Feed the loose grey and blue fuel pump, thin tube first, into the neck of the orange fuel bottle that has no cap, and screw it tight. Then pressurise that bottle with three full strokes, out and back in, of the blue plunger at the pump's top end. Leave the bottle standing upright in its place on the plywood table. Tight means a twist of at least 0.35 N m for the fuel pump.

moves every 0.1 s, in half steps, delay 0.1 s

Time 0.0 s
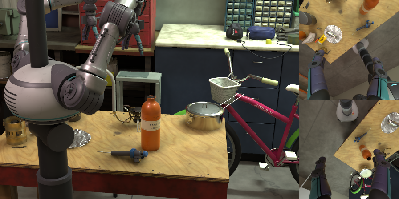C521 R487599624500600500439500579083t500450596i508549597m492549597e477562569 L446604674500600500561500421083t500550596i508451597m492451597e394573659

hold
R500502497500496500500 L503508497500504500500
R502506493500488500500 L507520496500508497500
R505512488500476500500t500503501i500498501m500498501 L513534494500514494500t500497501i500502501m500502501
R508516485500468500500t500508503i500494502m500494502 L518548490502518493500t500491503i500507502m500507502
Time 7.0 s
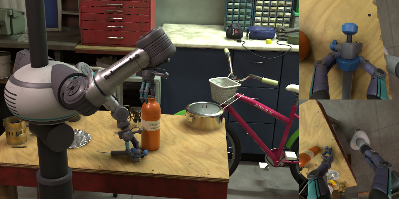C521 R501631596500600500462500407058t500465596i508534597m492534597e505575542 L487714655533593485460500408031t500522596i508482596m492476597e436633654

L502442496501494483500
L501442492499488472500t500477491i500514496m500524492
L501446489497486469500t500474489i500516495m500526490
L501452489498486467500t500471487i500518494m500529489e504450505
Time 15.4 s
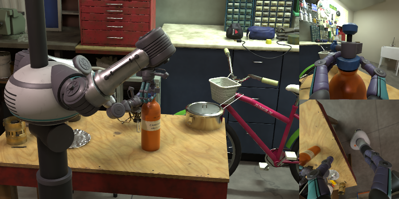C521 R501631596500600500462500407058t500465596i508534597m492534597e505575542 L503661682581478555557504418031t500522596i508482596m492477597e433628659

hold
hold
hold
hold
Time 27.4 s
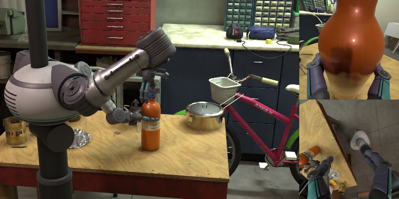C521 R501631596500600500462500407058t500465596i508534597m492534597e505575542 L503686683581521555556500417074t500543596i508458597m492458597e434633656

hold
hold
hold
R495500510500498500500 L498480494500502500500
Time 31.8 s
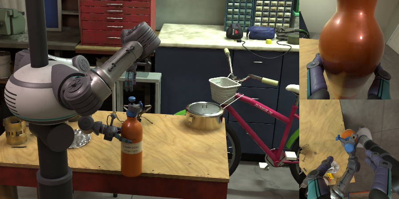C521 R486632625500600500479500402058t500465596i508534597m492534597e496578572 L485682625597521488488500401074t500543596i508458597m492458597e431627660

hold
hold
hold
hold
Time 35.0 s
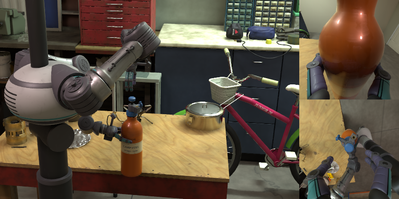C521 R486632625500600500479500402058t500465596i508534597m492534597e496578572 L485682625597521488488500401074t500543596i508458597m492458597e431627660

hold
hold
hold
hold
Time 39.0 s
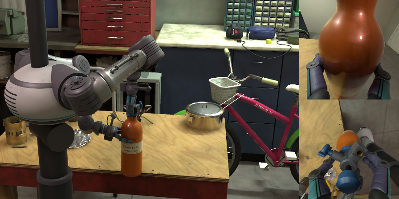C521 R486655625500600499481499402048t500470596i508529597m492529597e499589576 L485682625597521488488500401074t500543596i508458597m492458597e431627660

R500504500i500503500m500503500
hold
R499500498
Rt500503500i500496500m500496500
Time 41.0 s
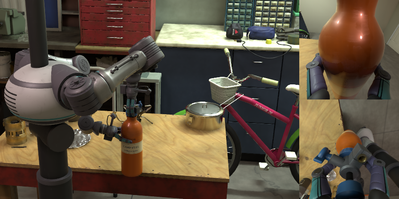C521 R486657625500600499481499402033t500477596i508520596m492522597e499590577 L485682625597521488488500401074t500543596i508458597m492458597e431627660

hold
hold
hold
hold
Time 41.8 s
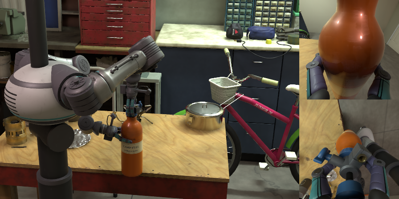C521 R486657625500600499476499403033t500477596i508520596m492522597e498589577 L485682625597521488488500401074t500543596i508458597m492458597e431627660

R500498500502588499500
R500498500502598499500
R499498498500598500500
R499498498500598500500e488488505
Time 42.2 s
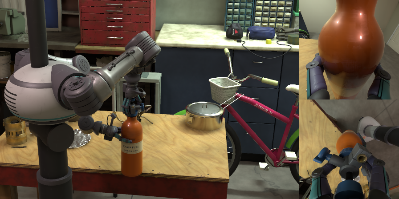C521 R486657625500600500425500434033t500477596i508520596m492522597e496586578 L485682625597521488488500401074t500543596i508458597m492457597e431627660

R500498500500600500500
R500498500500600500500
R500498500502598499500
R500498500500598497500
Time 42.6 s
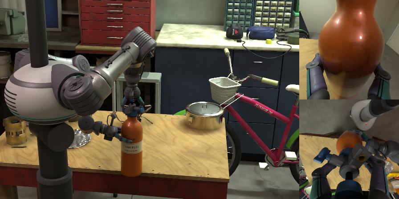C521 R486657625499600500400499502033t500477596i508520596m492522597e492583579 L486682625597521488488499401074t500543596i508458597m492457597e431627660

R500498500499600498500
R500498500500600500500 L499498498502500499500
R500498500500600500500
R500498500499598498500
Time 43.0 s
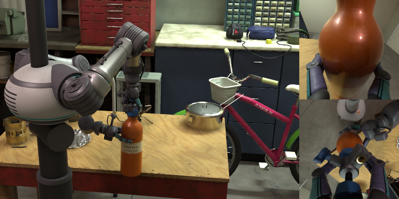C521 R486657625499600500428500569033t500477596i508520596m492522597e487580581 L486682625597521488487499401074t500543596i508458597m492457597e431627660

R500498500499598498500
R499498498500598500500e485494505
R500498497500600500500e496498501
R500498497499600498500e500500500
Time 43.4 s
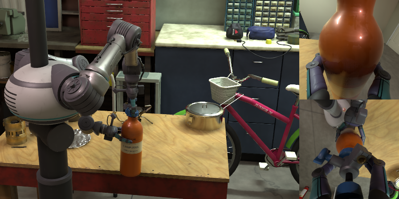C521 R486657625499600500493500600033t500477596i508520596m492522597e482578583 L485682625597521488487499401074t500543596i508458597m492458597e431627660

R499498498499598498500e500500500
R499498498500598500500e497498500
R499498498500600500500m500474490e497498500
R499498498499600498500e500500500
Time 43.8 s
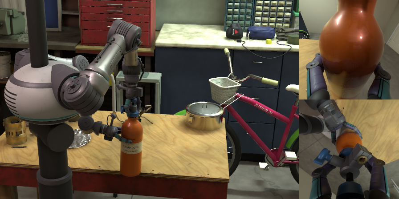C521 R486657625500600500562500578033t500477596i508520596m492522597e482578583 L485682625597521488487500401074t500543596i508458597m492458597e432627660

R500498497499600498500e500500500
R500498497500600500500e498498501
R499498498500596500500e500498500 L498498501
R499498498500578500500e502500499
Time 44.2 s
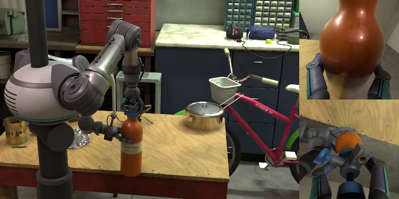C521 R486657625500600500599500515033t500477596i508520596m492522597e482578583 L485682625597521488487501401074t500543596i508458597m492458597e432627660

R500498497500556500500e503500497
R500498497500530500500
R499498498500510500500
hold
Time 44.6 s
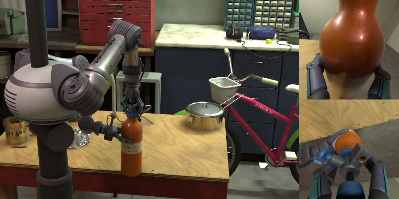C521 R486657625500600500596500472033t500477596i508520596m492522597e482578583 L485682625597521488487501401074t500543596i508458597m492458597e432627660

hold
hold
hold
hold
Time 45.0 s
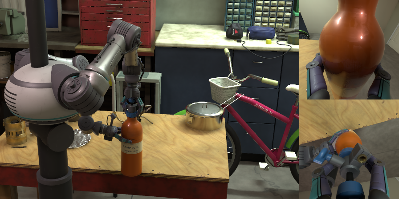C521 R486657625500600500596500471033t500477596i508520596m492522597e482578583 L485682625597521488487501401074t500543596i508458597m492458597e432627660

hold
Rt500526489i500480493m500478492
R500496497t500512497i500491498m500490498
R500482497t500499500i500500501m500500501
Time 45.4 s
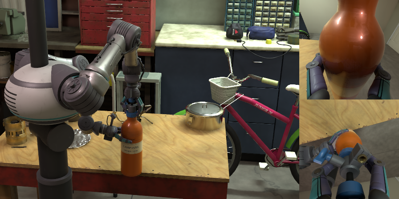C521 R486657625500600500596500471033t500477596i508520596m492522597e482578583 L485682625597521488487501401074t500543596i508458597m492458597e432627660

R499466498500500500500i500501500m500501500
R499452498
R499452498500496500500t500499500i500503500m500502500
R499470498500478500500t500495500i500506500m500505500
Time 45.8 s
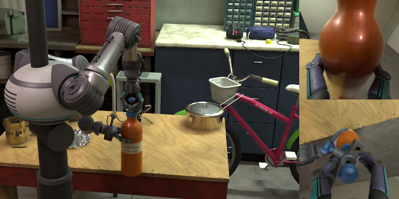C521 R486651625500600500596500471035t500476596i508521597m492523597e481574581 L485682625597521488488500401074t500543596i508458597m492458597e431628660

R499488498500456500500t500494500i500507500m500506500
R500498500500432500500t500496500e525510492
R500500500500412500500
R499500498500402500500i500502500
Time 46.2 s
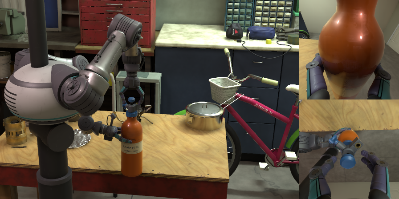C521 R486647625500600500600500502046t500471596i508527597m492528597e484574578 L485682625597521488488500401074t500543596i508458597m492458597e431628660

R499500498500402500500
R499500498500402500500
R500498500500400500500e529518491
R500498500500400500500
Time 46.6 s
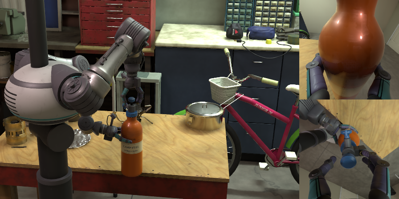C521 R486647625500600500573500568047t500470596i508529597m492529597e489576577 L485682625597521488488500401074t500543596i508458597m492458597e431628660

R500500500500402500500
R499500498500402500500
R499500498500400500500e522520495
R499500498500400500500
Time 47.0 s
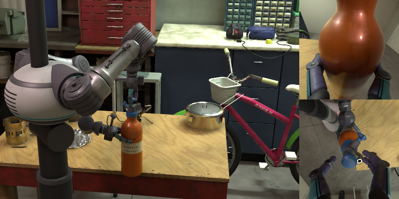C521 R486647625500600500507500600047t500470596i508529597m492529597e494580575 L485682625597521488488500401074t500543596i508458597m492458597e431628660

R500500500500400500500
R499498498500400500500
R499498498500402500500e515518495
R499500498500402500500
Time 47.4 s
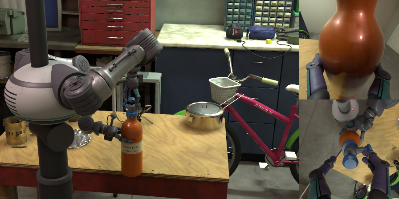C521 R486647625500600500437500578047t500470596i508529597m492529597e498584574 L485682625597521488488500401074t500543596i508458597m492458597e431628660

R500500500500400500500
R500498500500400500500e511518498
R499498498500400500500
R499500498500400500500
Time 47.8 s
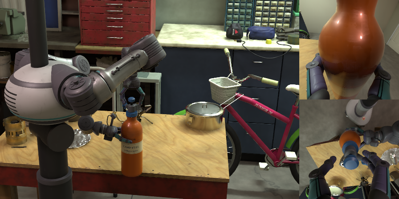C521 R486647625500600500401500515047t500470596i508529597m492529597e500588573 L485682625597521488488500401074t500543596i508458597m492458597e431628660

R499500498500402500500
R500500500500402500500e508520501
R497500500500400500500
R499498498500400500500
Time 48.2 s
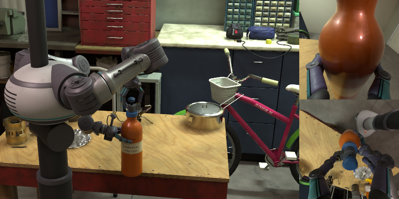C521 R486647625500600500417500444047t500470596i508529597m492529597e502591573 L485682625597521488488500401074t500543596i508458597m492458597e431628660

R499498498500404500500
R500500500500422500500e506514500
R500502500500444500500
R500512500500468500500
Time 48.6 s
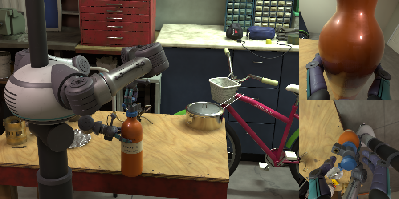C521 R486647625500600500471500404047t500470596i508529597m492529597e503593573 L485682625597521488488500401074t500543596i508458597m492458597e431627660

R499524498
R499534498
R499538498
R499530498
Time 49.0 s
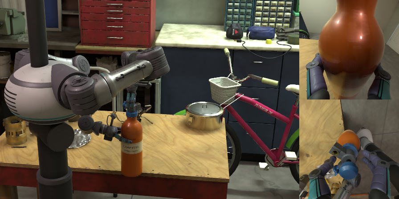C521 R486652625500600500485500401047t500470596i508529597m492529597e504596574 L485682625597521488488500401074t500543596i508458597m492458597e431628660

R499520498
hold
hold
R500500500t500502500i500498500m500499500
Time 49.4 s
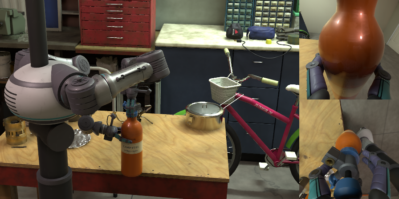C521 R486657624500600500485500401047t500470596i508529597m492529597e504598574 L485682625597521488488500401074t500543596i508458597m492458597e431627660

Rt500505500i500495500m500495500
Rt500509500i500491500m500492500
Rt500505500i500490500m500489500
Rt500499500i500495500m500495500
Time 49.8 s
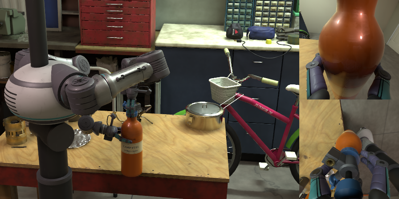C521 R486657625500600500485500401039t500474596i508525597m492525597e504599574 L485682625597521488488500401074t500543596i508458597m492458597e431627660

Rt500501500i500499500m500499500
Rt500515497i500493498m500492498
Rt500526491i500484495m500483495
Rt500532485i500477491m500476491
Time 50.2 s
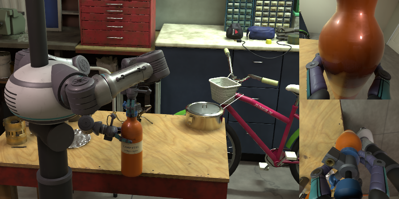C521 R486657625500600500485500401036t500475596i508521597m492523597e504599574 L485682625597521488488500401074t500543596i508458597m492458597e431627660

Rt500530486
Rt500530486i500477491m500475490
hold
hold
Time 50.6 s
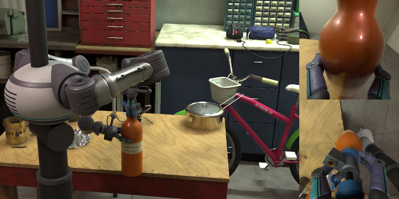C521 R486657625500600500485500401033t500477595i508520596m492522597e504599574 L485682625597521488488500401074t500543596i508458597m492458597e431627660

hold
hold
hold
hold
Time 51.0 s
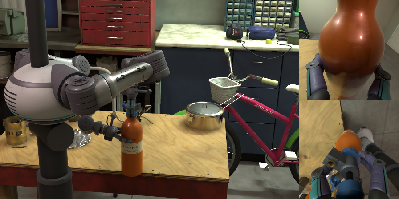C521 R486657625500600500485500401033t500477595i508520596m492522597e504599574 L485682625597521488488500401074t500543596i508458597m492458597e431628660

R499498498500520500500
R499498498500544500500e500500500
R497498500500568500500
R500500500500588500500
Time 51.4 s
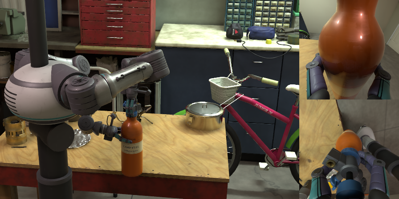C521 R486657625500600500469500405033t500477595i508520596m492522597e504598574 L485682625597521488488500401074t500543596i508458597m492458597e431627660

R500498500500596500500t500523492i500483495m500480494e497494503
R500498500502598499500t500522493i500484496m500481495
R499500498502598499500
R499498498500598500500t500523492i500482495m500480494
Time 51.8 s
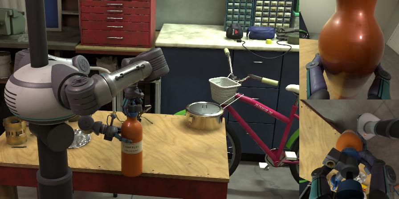C521 R486657625500600500416500446033t500477595i508521596m492523597e503597575 L485682625597521488487500401074t500543596i508458597m492458597e431627660

R500498500500600500500t500526489i500480493m500477492e496490501
R500500500499600498500t500522492i500483495m500481494
R500500500499598498500t500523492i500482495m500479494
R500498500500598500500t500526489i500480493m500477492e493488504
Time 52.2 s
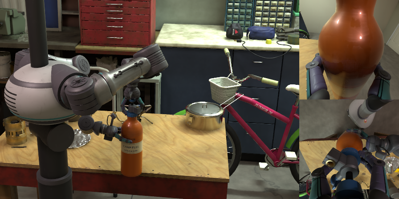C521 R486657624500600500401500517033t500477596i508521596m492523597e502594575 L486682625597521488487500401074t500543596i508458597m492458597e431627660

R500498500502598499500t500528487i500478492m500475491
R500500500500598497500t500530486i500477491m500474490
R500498500499598498500e491488505
R500498500500598500500i500477492
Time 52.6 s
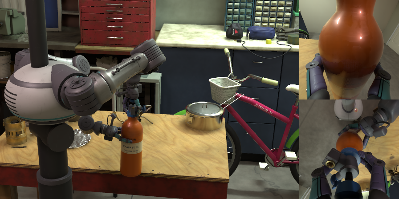C521 R486657625500600500438500578033t500477596i508520596m492522597e499591576 L486682625597521488487499401074t500543596i508458597m492458597e431627660

R502500499500600500500t500523491i500483495m500480494
R500500497500600500500t500522493i500484496m500481495e488486505
R499498498499598498500
R499498498499598498500m500481494
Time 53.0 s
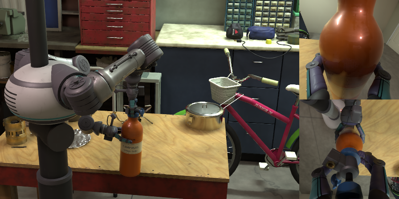C521 R486658625500600500507500600033t500477596i508520596m492523597e498588577 L485682625597521488487500401074t500543596i508458597m492458597e431627660

R499498498500598500500e485484505
R499500498500596500500t500523491i500482494m500479493
R499500498500584500500t500526489i500479493m500477492
R499498498500570500500t500528488i500477492m500475491
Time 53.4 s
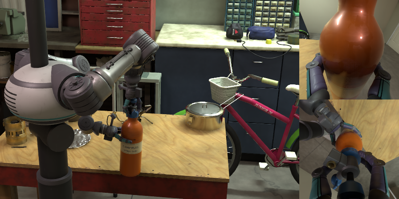C521 R486658625500600500571500570033t500477596i508521597m492523597e494585579 L485682625597521488487500401074t500543596i508458597m492458597e432627660

R499498498500562500500t500529486i500476491m500474490
R500500497500560500500e491492502
R500500497499558498500
R499498498499552498500
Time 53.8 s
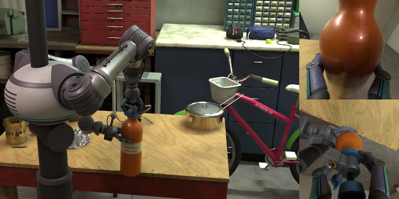C521 R486658625500600500596500528033t500478595i508521597m492523597e491582580 L485682625597521488487501401074t500543596i508458597m492458597e432627660

R499498498500548500500
R499498498500544500500
R500500497500538500500
R499498498500532500500
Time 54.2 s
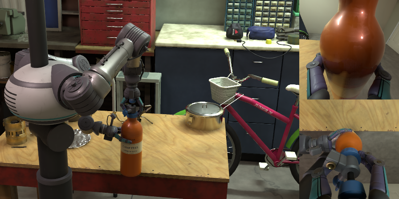C521 R486658625500600500600500493032t500478595i508521597m492523597e488581581 L485682625597521487486501401074t500544596i508459597m492458597e432627660

R499498498500524500500
R499498498500516500500e502500499
R500498497500512500500
R500498497500512500500
